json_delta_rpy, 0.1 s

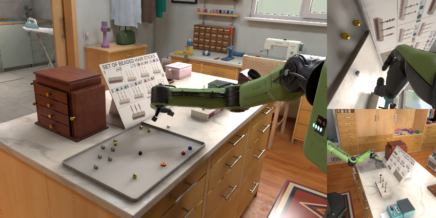R 329 -687 71, -67 -41 -62, 53 -85 -2, 11, tips 17 29 106, 17 65 107, 6 44 74, -10 41 66. Base. Camera 571 488 551, -17 -92 -36, -98 17 4

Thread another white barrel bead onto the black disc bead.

{"arm": {"position": {"x": -3.5, "y": -0.9, "z": -8.3}, "rotation": {"roll": -0.1, "pitch": -0.3, "yaw": -0.3}}}
